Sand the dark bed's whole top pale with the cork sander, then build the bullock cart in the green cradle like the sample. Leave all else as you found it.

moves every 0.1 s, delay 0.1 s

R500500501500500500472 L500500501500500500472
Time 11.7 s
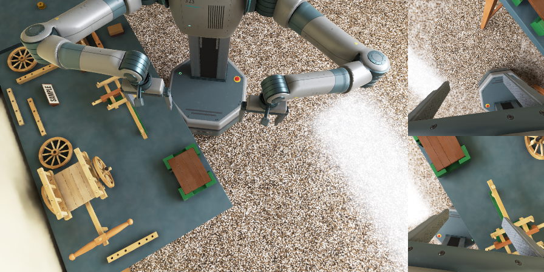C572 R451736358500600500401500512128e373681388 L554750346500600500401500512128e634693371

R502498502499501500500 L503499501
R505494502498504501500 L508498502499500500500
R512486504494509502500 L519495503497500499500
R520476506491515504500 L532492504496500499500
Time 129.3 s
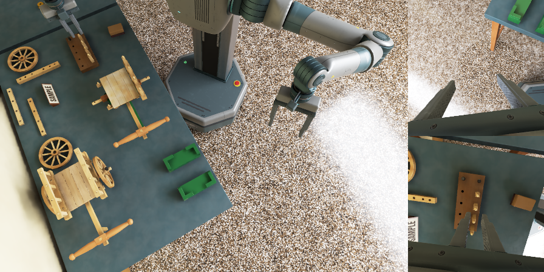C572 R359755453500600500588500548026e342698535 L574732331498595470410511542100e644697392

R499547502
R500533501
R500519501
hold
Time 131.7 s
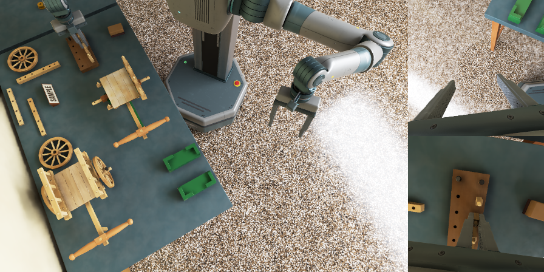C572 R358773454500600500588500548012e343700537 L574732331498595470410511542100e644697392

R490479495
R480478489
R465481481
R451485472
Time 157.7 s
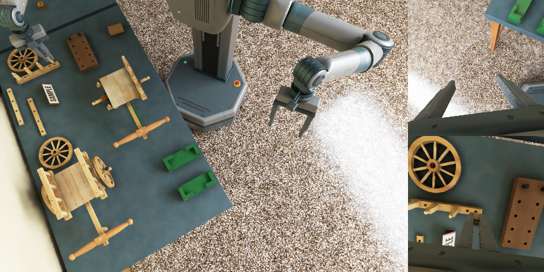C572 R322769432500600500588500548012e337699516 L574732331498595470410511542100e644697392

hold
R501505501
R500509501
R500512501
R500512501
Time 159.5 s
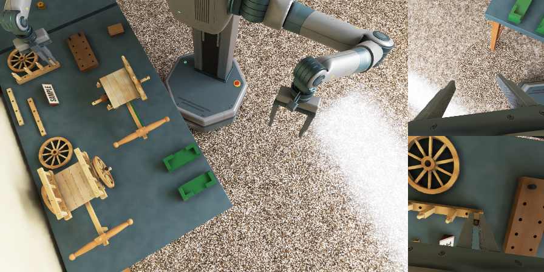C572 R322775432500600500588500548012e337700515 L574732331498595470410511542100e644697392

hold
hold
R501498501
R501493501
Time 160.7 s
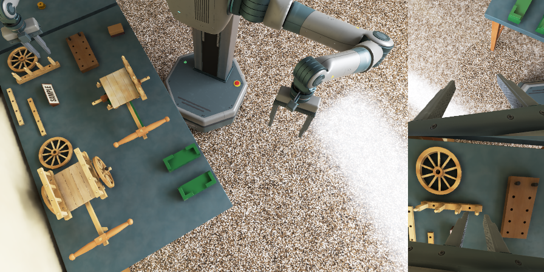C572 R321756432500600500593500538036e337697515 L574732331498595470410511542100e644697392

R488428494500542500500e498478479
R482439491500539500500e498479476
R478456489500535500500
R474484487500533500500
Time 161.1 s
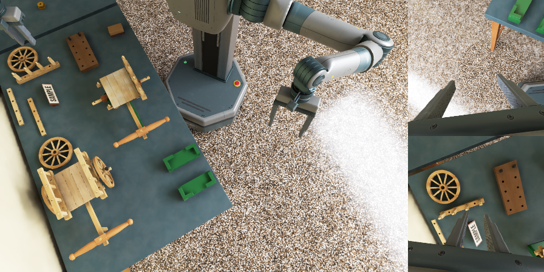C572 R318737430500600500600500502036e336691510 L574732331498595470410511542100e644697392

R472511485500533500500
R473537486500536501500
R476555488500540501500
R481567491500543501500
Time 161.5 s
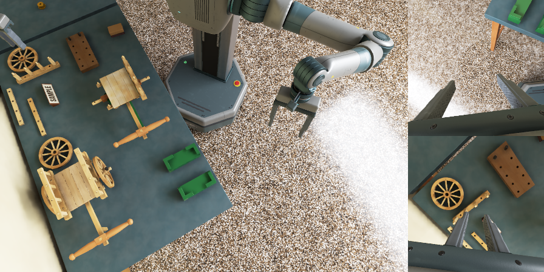C572 R309738425501600500592499462036e335690503 L574732331498595470410511542100e644697392

R485571494500544501500
R490569496500541501500
R494562497499536501500
R496548498499528501500
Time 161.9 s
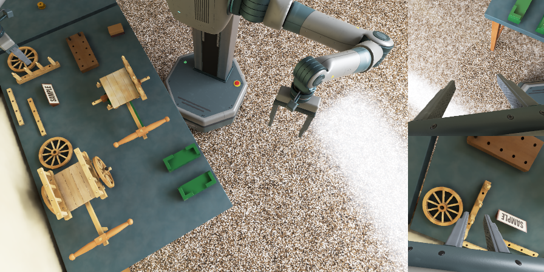C572 R304759423500600501567500426036e335695501 L574732331498595470410511542100e644697392

R498535500499520500500e500507500 Le500501500
R499520500499512500500
hold
hold
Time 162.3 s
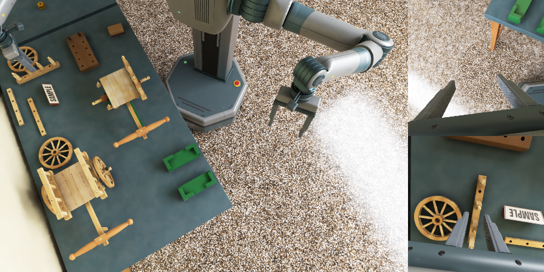C572 R304770422500600500549500413036e335699501 L574732331498595470410511542100e644697392

R501501501
hold
hold
R501505501
R501511500
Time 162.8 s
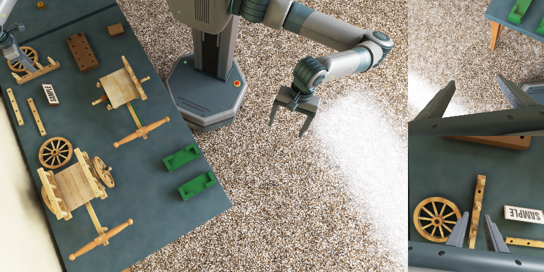C572 R304770422500600500548500412036e335699501 L574732331498595470410511542100e644697392

R501522500
R501529500
R500529501
R500524501
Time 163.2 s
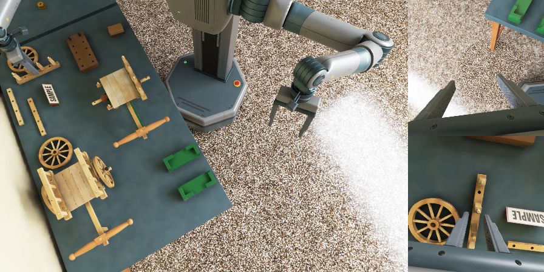C572 R304776422500600500548500412036e335700501 L574732331498595470410511542100e644697392

R500515501
hold
hold
hold
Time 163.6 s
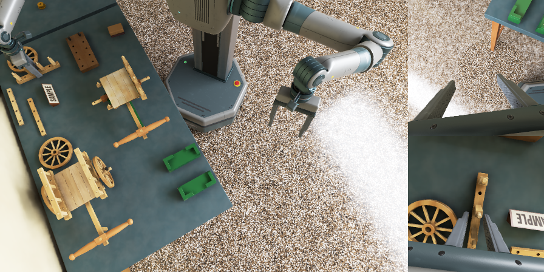C572 R304781422500600500548500412036e335702500 L574732331498595470410511542100e644697392

hold
R501500501500500500464
hold
hold
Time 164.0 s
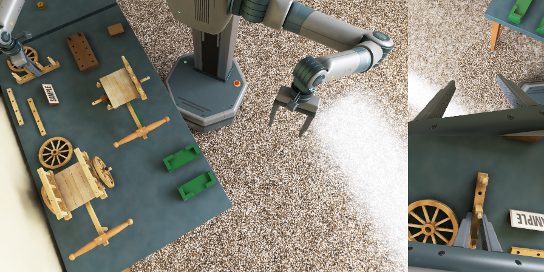C572 R304781422500600500548500412020e335702500 L574732331498595470410511542100e644697392

hold
R500499501
R500494501
R501488500
R507481497500499500500
R515475494500497500500
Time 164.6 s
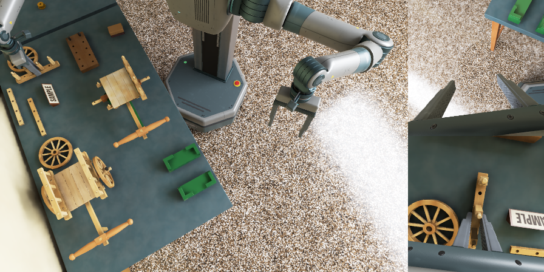C572 R304780422500600500548500412020e335702501 L574732331498595470410511542100e644697392

R528468488500490500500
R541463482500483500500
R555462476500475500500e500487489
R564464472501468500500e500486484
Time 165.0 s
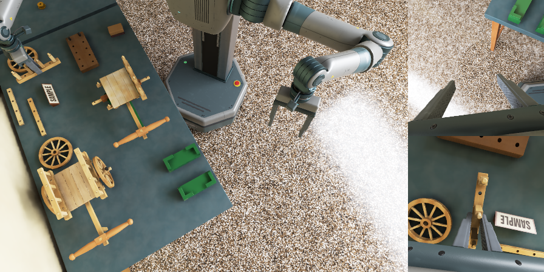C572 R312770418500600500557500418020e335700501 L574732331498595470410511542100e644697392

R570467470501464500500
R572471469500462500500
R574474468500461499500
R575477468500461499500
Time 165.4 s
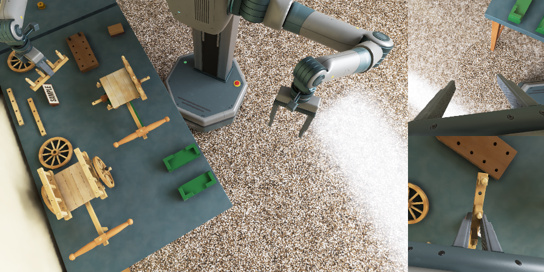C572 R333760409499600500583501444020e335696495 L574732331498595470410511542100e644697392

R576479468500461499500e504487458
R576481467500461499500
R576483467500461499500
R577485467500461499500
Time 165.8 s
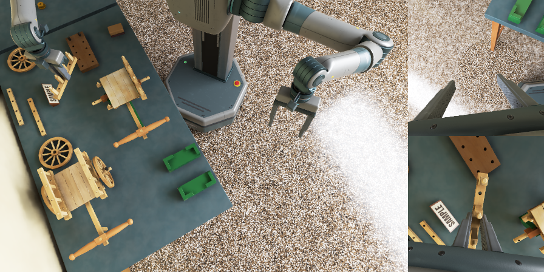C572 R356754398500600500598500482020e336692483 L574732331498595470410511542100e644697391

R576488467500461500500
R576490467500461500500
R570493470500464500500e519492443
R562496474500469499500e520493448
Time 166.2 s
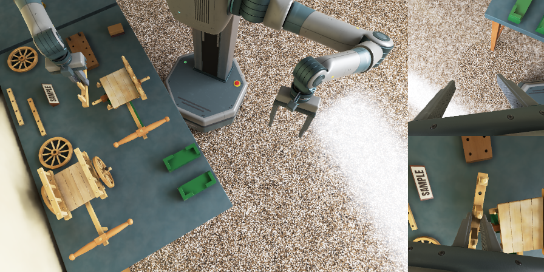C572 R378750388499600500597501523020e339690465 L574732331498595470410511542100e644697392

R547499480500477499500
R533501487500485499500
R519502493
hold
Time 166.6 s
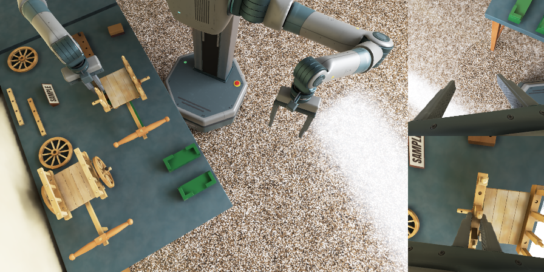C572 R393750381500600500589500546020e345688452 L574732331498595470410511542100e644697392

hold
hold
hold
R500504501499500500500
R500508501
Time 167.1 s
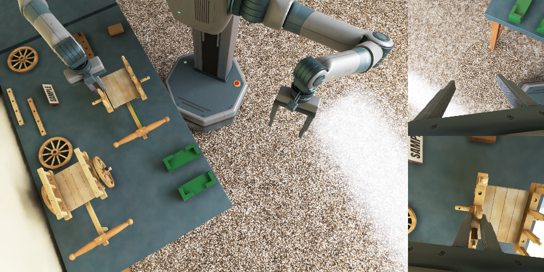C572 R394750381500600500588500548020e345688450 L574732331498595470410511542100e644697392

R500511501
R500512501
R500512501
R500513501
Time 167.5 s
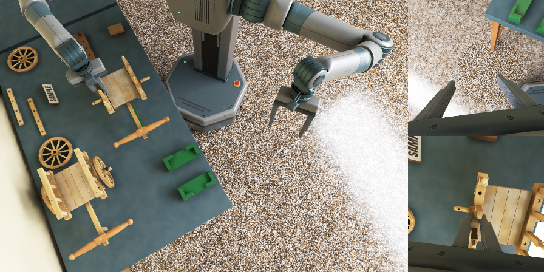C572 R394753381500600500588500548020e345690450 L574732331498595470410511542100e644697392

R500514501
R500517501
R500516501
R500514500
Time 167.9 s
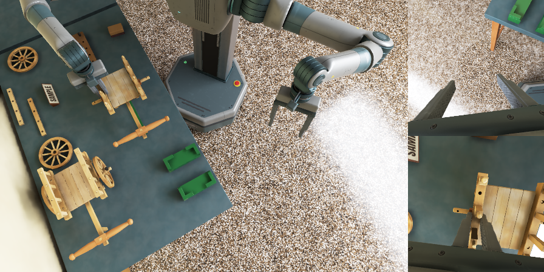C572 R394757381500600500588500548020e345691450 L574732331498595470410511542100e644697392

R500510501
R500507501
R500504501
R500501501
R500500501
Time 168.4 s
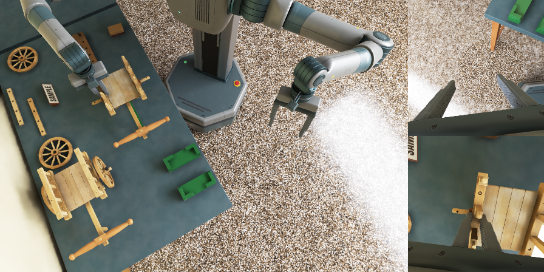C572 R394758381500600500588500548020e345693450 L574732331498595470410511542100e644697392

hold
hold
hold
R500500501500500500516
hold
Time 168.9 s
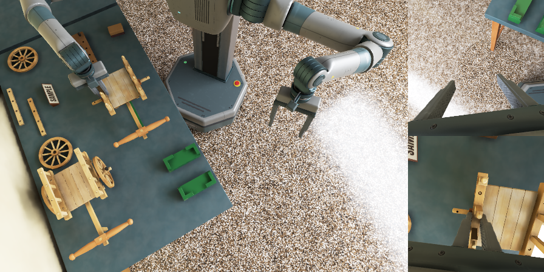C572 R394758381500600500588500548020e345693450 L574732331498595470410511542100e644697392

hold
hold
R500497501
R500491501
R500483501
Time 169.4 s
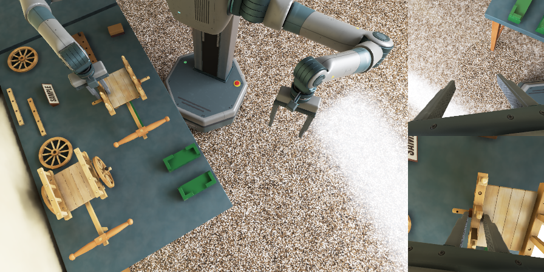C572 R394758381500600500588500548036e345692450 L574732331498595470410511542100e644697392

R500474501
R500467501
R499460501e502478501
R495451501e503472502
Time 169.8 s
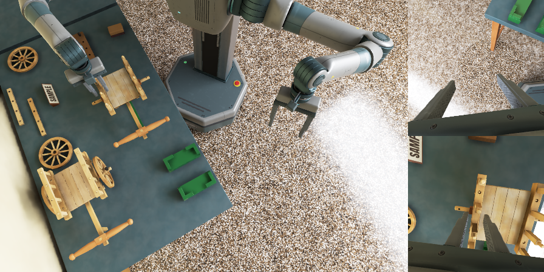C572 R394750381500600500588500548036e345689450 L574732331498595470410511542100e644697392

R489440501
R479432501499500501500
R466429500499500502500
R451436501498500503500e500465520
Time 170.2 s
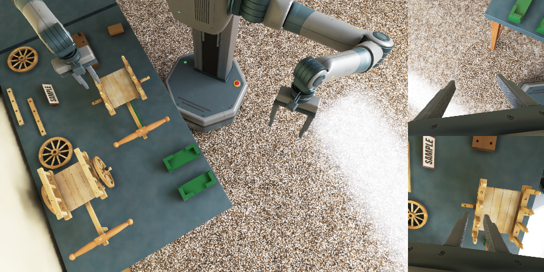C572 R390732381500600499588501548036e346681451 L574732331498595470410511542100e644697392

R437449501498500504500e498469525
R426466501498500504500e495479527
R419483501498500504500
R415499500498500504500
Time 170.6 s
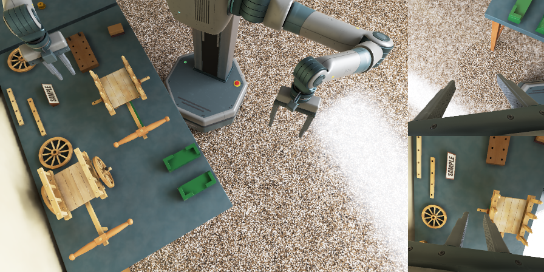C572 R372717380496600497588504548036e345671458 L574732331498595470410511542100e644697392

R414512500498500504500
R416523500498500504500
R418531500498500504500
R421538501498500505500
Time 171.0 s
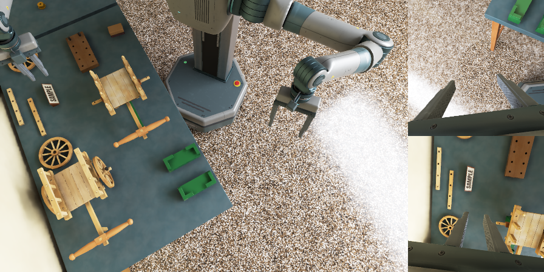C572 R347720380494600496587508548036e342674464 L574732331498595470410511542100e644697392

R423543500498500505500e493521508
R425548500498500505500e495520506
R428551500498500505500
R430555500498500505500
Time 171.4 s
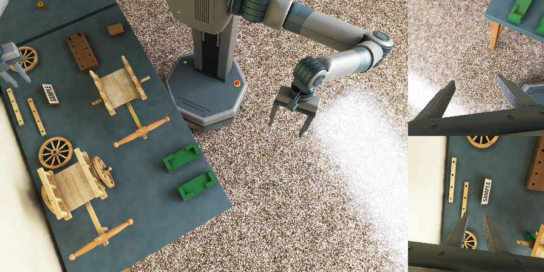C572 R323732380490599494587512548036e340680467 L574732331498595470410511542100e644697392

R433557500498500505500
R436561500497500505500
R438564500
R444563500497500504500
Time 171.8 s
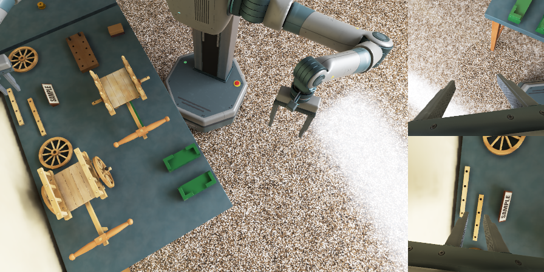C572 R303749380486599492587516547036e340688466 L574732331498595470410511542100e644697391

R450559499498500504500
R461550500
R472538500499500503500
R483525500
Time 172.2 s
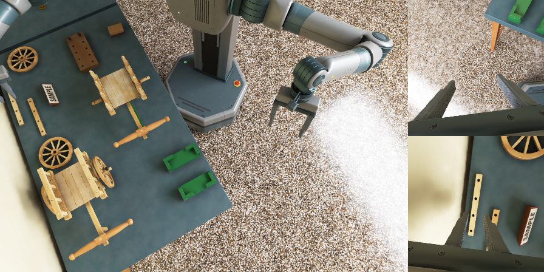C572 R288766380484598491586519547036e340697461 L574732331498595470410511542100e644697392

R491514500499500502500
hold
R499502500
hold
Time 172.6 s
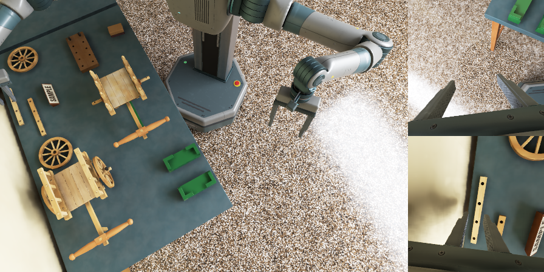C572 R285771380482598490586521547036e341700459 L574732331498595470410511542100e644697391

hold
R500505500
R500511500
R500522499
R499530499
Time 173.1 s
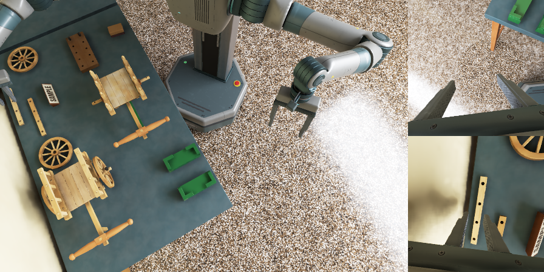C572 R285772379482598490586521547036e341701459 L574732331498595470410511542100e644697391

R499530499
R499524499
R500515500
hold
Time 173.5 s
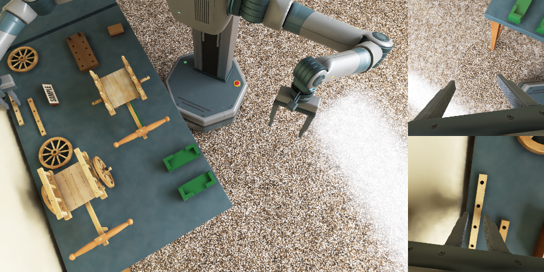C572 R284781379482598490586521547036e342705457 L574732331498595470410511542100e644697391

R500503501
hold
hold
R500500501500500500464
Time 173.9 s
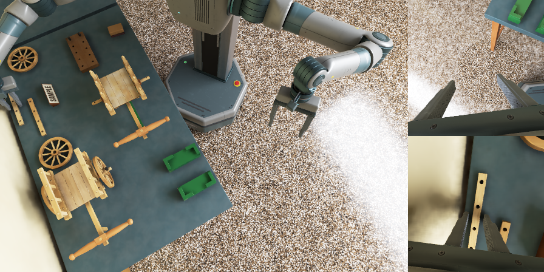C572 R284782379482598490586521547036e342706457 L574732331498595470410511542100e644697391

hold
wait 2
R500499501
R500494501
R502487501
